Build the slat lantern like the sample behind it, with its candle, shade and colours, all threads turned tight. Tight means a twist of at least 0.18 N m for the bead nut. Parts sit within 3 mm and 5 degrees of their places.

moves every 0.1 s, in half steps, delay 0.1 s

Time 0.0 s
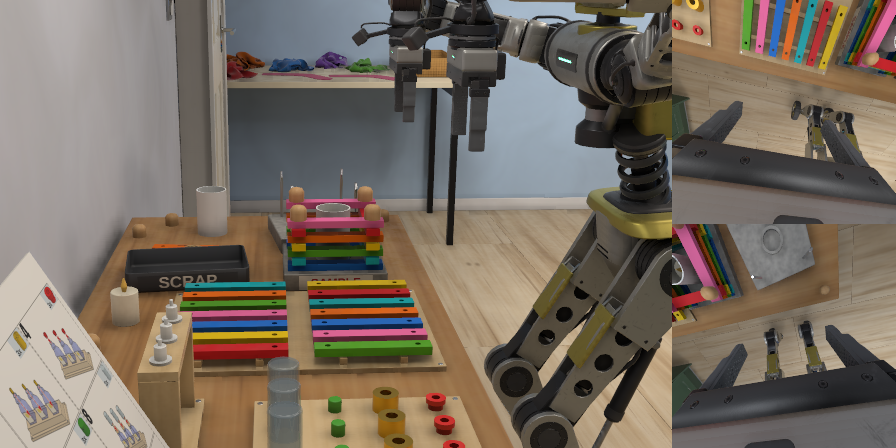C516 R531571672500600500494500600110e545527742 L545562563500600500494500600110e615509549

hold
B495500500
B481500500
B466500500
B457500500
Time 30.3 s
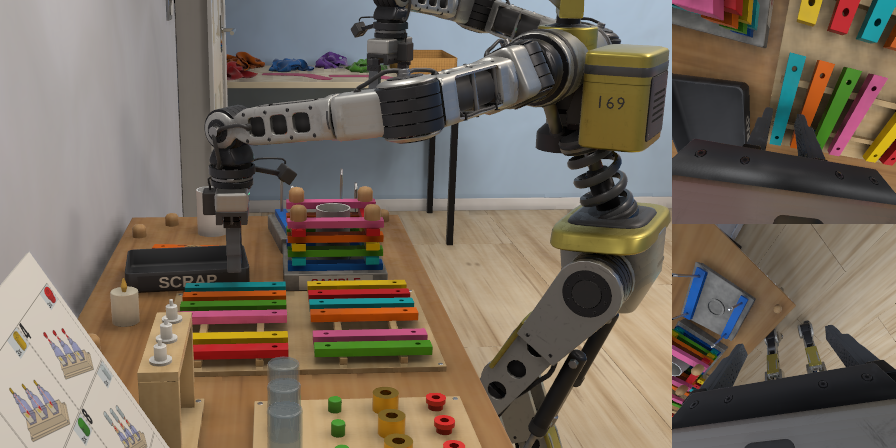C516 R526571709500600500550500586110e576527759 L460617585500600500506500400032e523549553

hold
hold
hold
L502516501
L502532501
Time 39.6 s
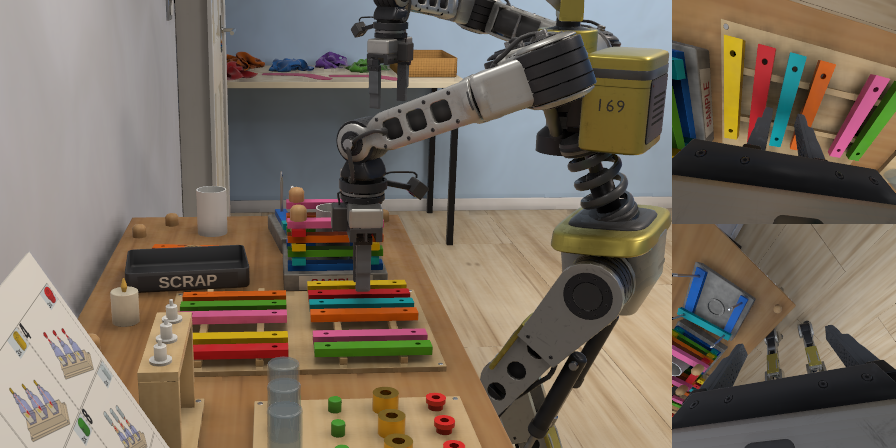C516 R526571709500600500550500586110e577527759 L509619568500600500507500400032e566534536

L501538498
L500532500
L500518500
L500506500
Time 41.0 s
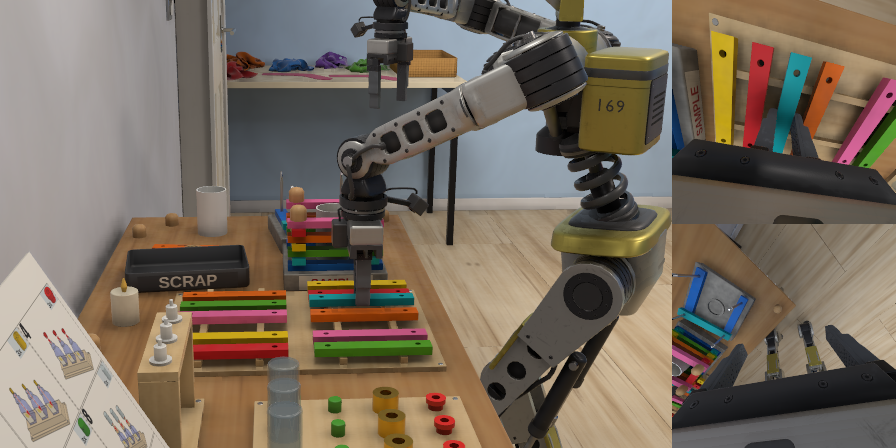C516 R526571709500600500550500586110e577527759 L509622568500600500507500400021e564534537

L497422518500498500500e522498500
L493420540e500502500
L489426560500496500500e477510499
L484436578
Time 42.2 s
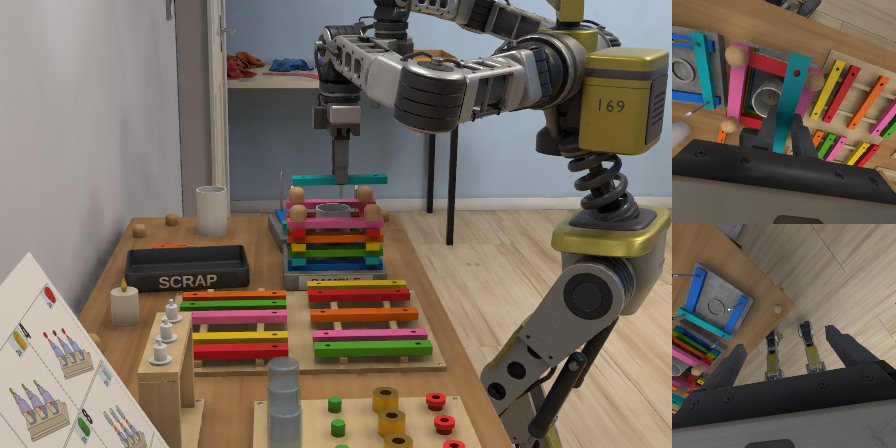C516 R526571709500600500550500586110e577527759 L500588616500600500513500401021e529544548

L479488606e411520589
L481490607502496501500
L481492607500496500500
L481498607501496498500e445502601
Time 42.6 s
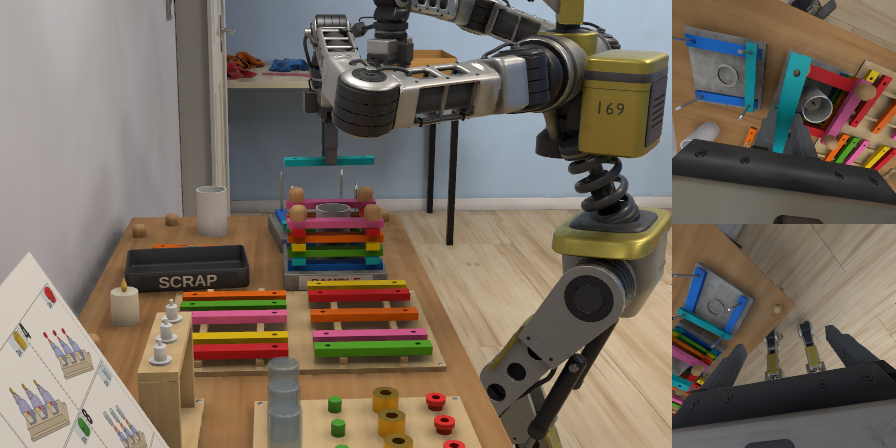C516 R526571709500600500550500587110e577528759 L495585642500600499517499401021e505550574

L479504606e456490599
L479506608502498501500
L479512606501496503500
L480518604
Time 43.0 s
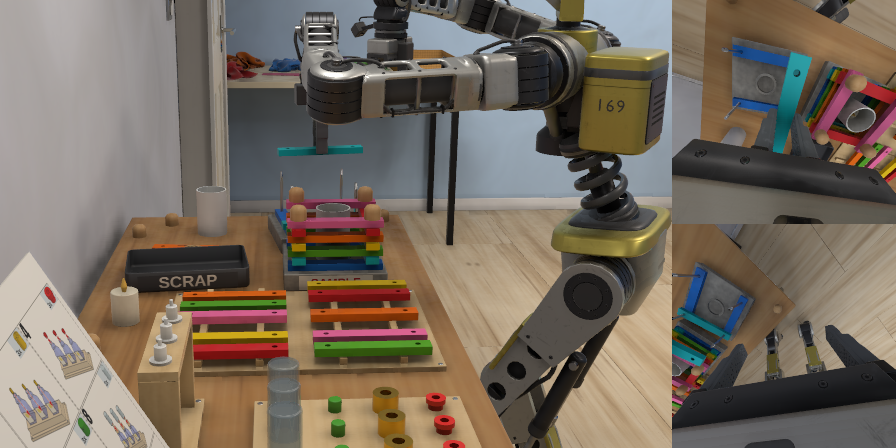C516 R526571709500600500550500586110e577527759 L491586666501600499519499402021e497549596

L482524600502498501500
L484534584502498501500
L488544562
L492542536
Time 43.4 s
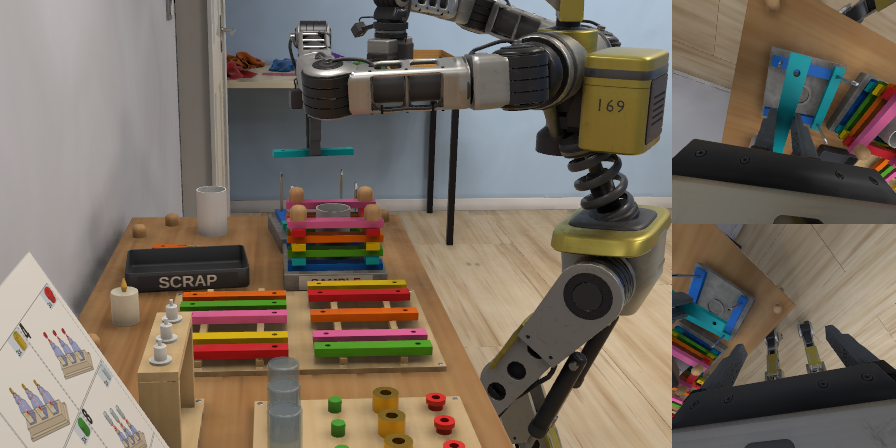C516 R526571709500600500550500586110e577527759 L488593684500600499521499402021e497551614

L495534513
L497518501
L501506498
hold
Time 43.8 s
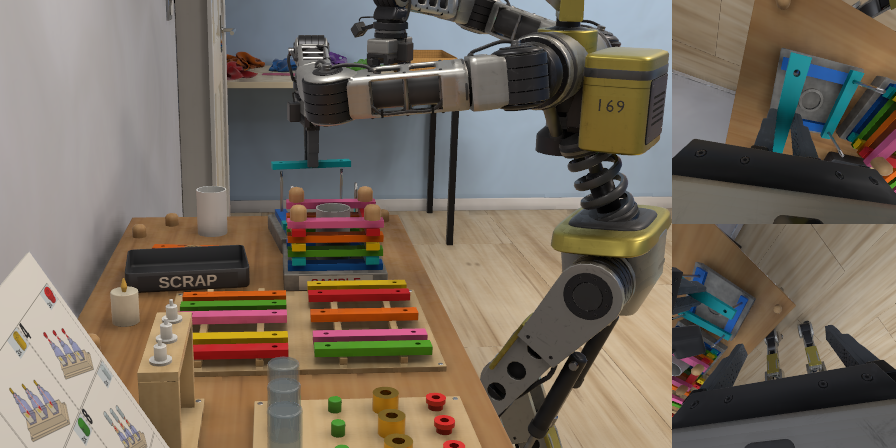C516 R526571709500600500550500587110e577527759 L488598686500600500521500402021e497554615

hold
L500506500
L500514500500498500500
L500518500
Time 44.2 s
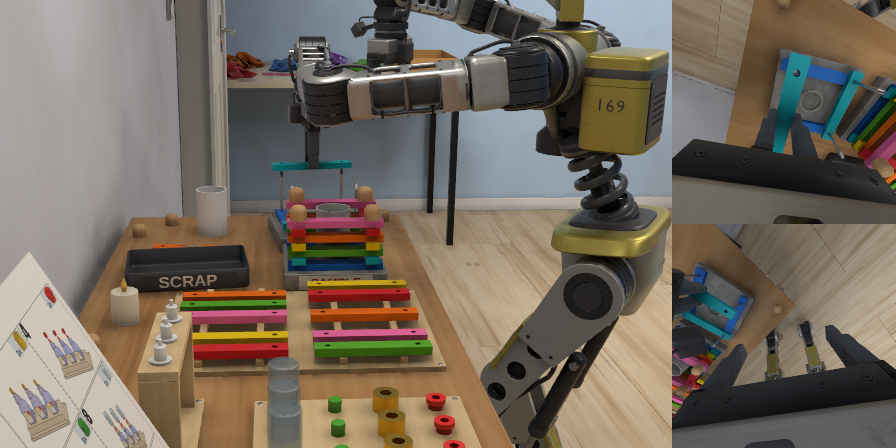C516 R526571709500600500550500586110e577527759 L488599686500600500521500402021e497554615

L500516500
L500516500
L500516500
L498510499
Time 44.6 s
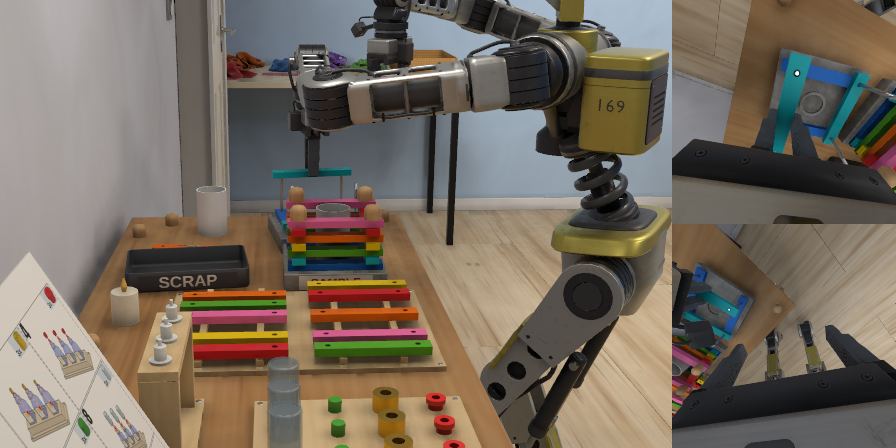C516 R526571709500600500550500586110e577527759 L488603686500600500522500402021e497556615

hold
hold
L500524500
L501548498e502514494
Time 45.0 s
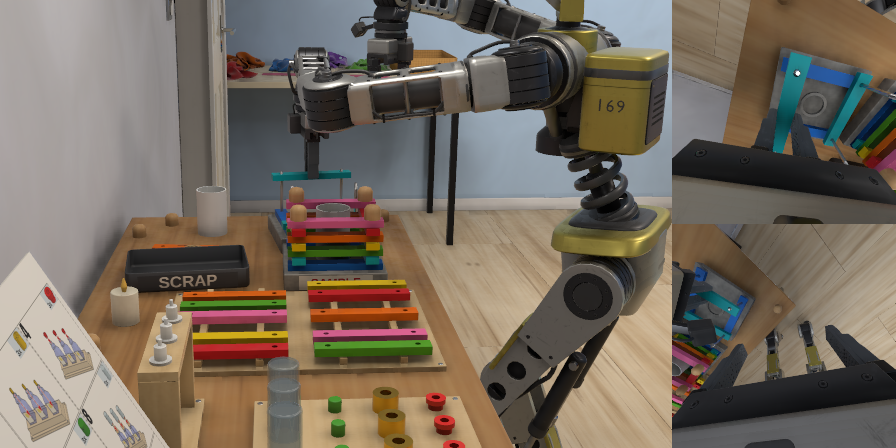C516 R526571709500600500550500586110e577527759 L487605686500600500522500402021e497557615

L501564498
L500562500
L502550501
L502530501
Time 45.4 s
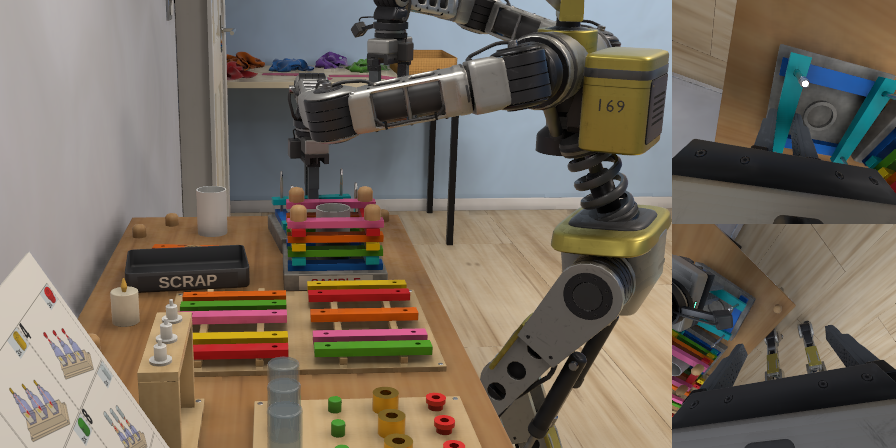C516 R526571709500600500550500586110e577527759 L488618686500600500522500402021e498562614

L500512500
L500504500
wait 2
L500502500500500500511
hold
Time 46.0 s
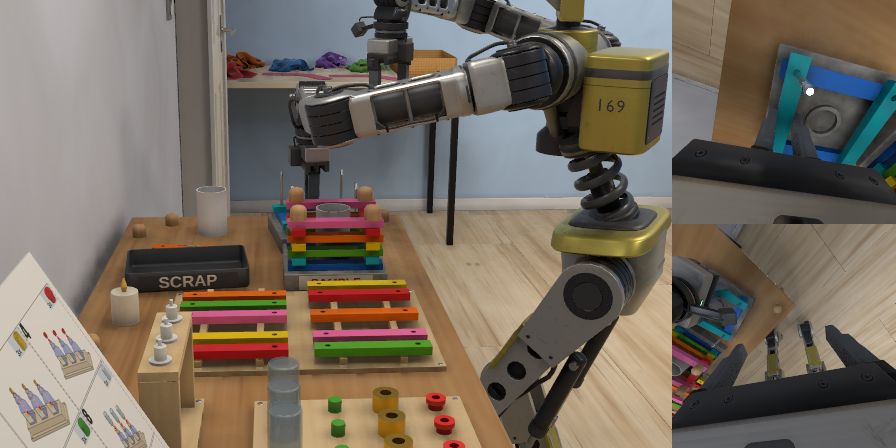C516 R526571709500600500550500586110e577527759 L488619686500600500522500402025e498563614

hold
hold
L500488500
L500466500500498500500
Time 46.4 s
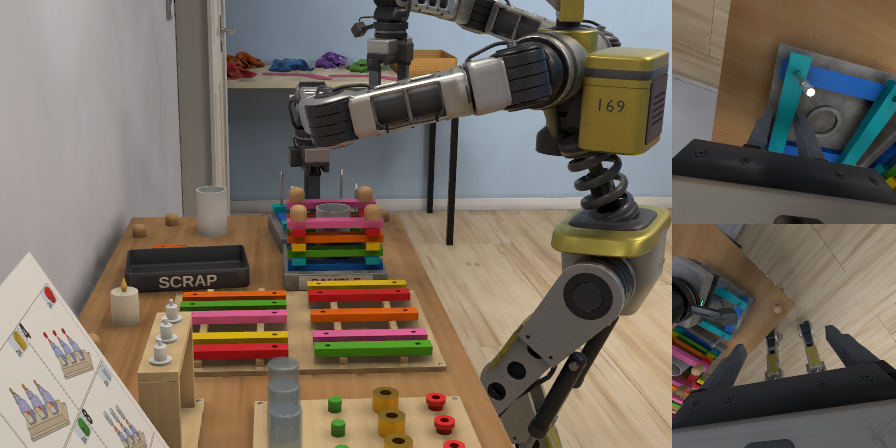C516 R526571709500600500550500586110e577527759 L488619686500600500522500402032e498562614

L499448497500490500500
L498442495500476500500
L497444490501466498500
L497446481500462500500
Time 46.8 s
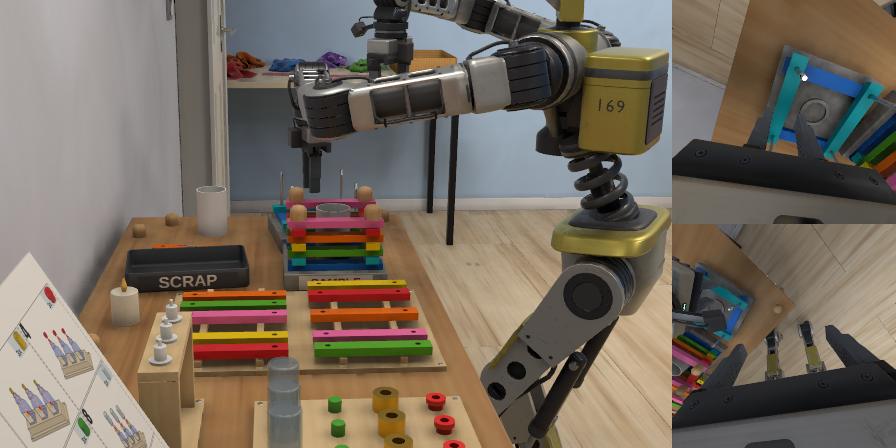C516 R526571709500600500550500586110e577527759 L487608685500600500533500406032e498559614

L494448472500462500500
L493454465500462500500
L491460458498462499500
L489468452498462499500e500482461
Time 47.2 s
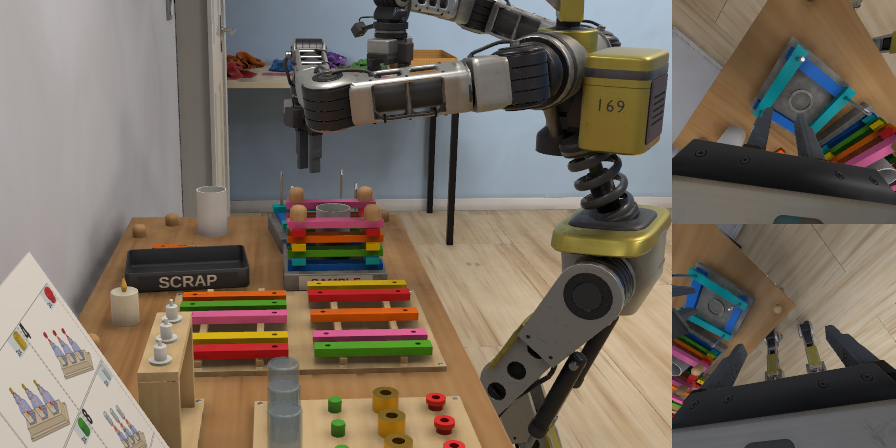C516 R526571709500600500550500586110e577527759 L486597677500600500562500422032e497554607

L488474450500464500500e502480451
L489478446500464500500e505488450
L490482444500462500500
L488486444500462500500
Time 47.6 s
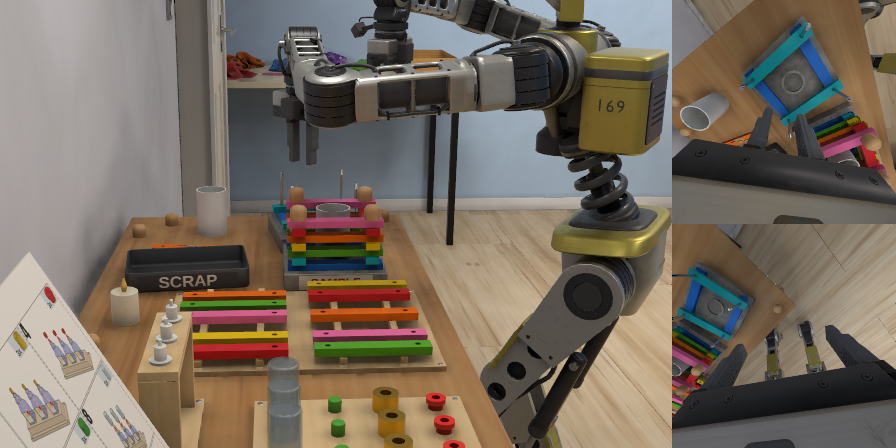C516 R526571709500600500550500586110e577527759 L483592665500600500582500442032e498551596

L488492444498464499500
L488494444499464497500
L488496444500462500500
L487498441500462500500
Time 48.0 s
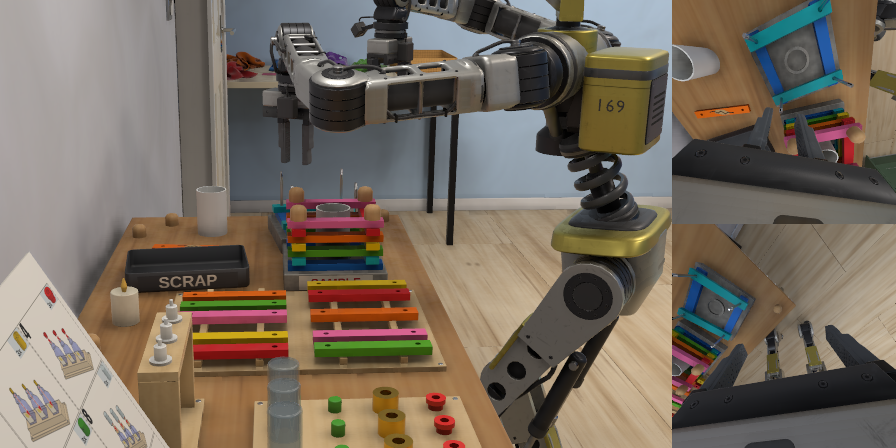C516 R526571709500600500550500586110e577527759 L480590653500600500595500468032e501551585

L487502441500464500500
L486502443500462500500
L488504444500462500500
L489504442500464500500
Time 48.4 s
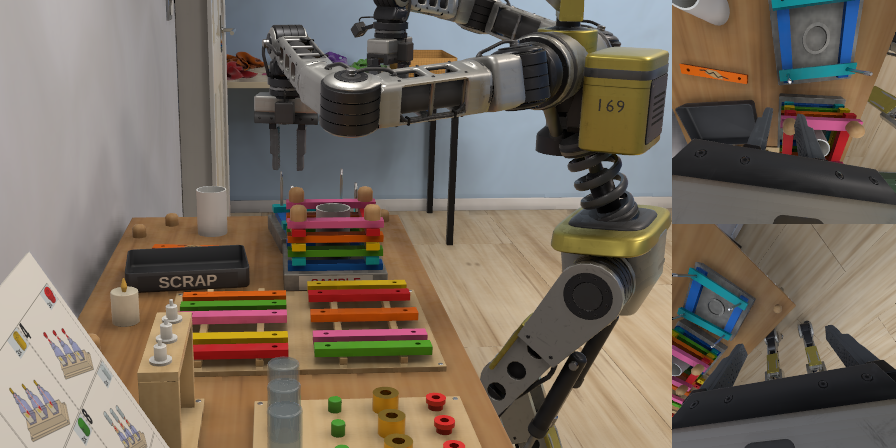C516 R526571709500600500550500586110e577527759 L478590640500600501600500496032e505551575

L489506442498464499500
L489508442498462499500
L488510444500462500500
L488510444500462500500
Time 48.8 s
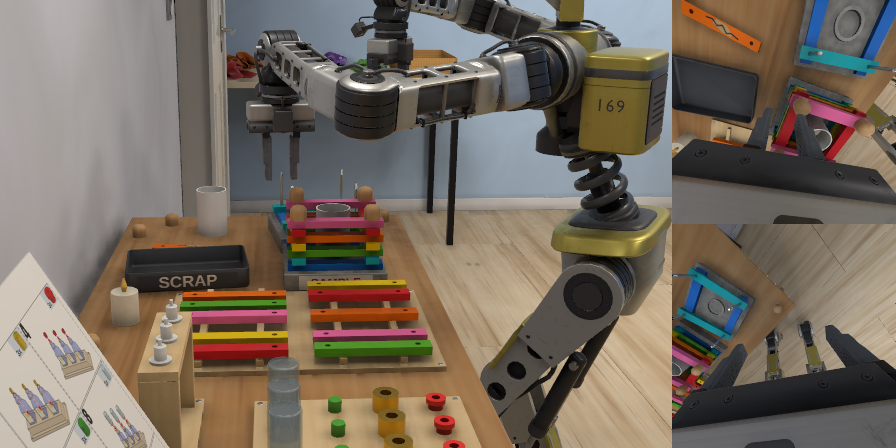C516 R526571709500600500550500586110e577527759 L475592629500600500598500521032e509550568

L488510444500462500500
L488510444500464500500
L486512443500464500500
L488514444500462500500
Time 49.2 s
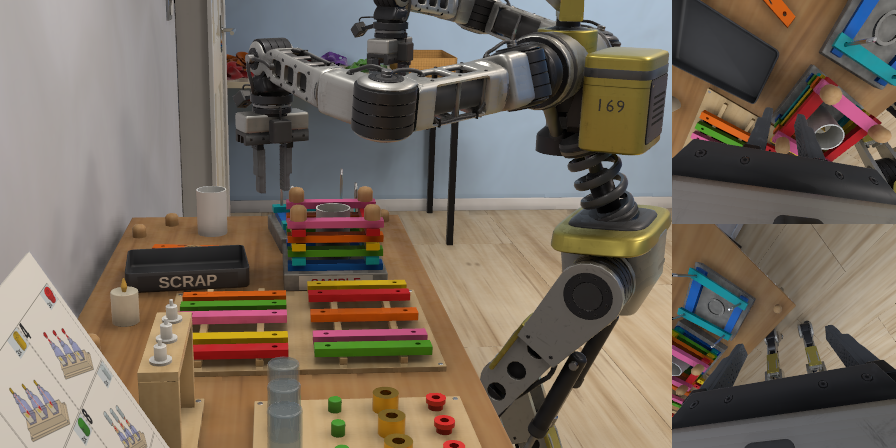C516 R526571709500600500550500586110e577527759 L472594615500600500586500551032e517549559

L488514444500462500500
L488514444500462500500
L488516444498462499500
L490518444498464499500
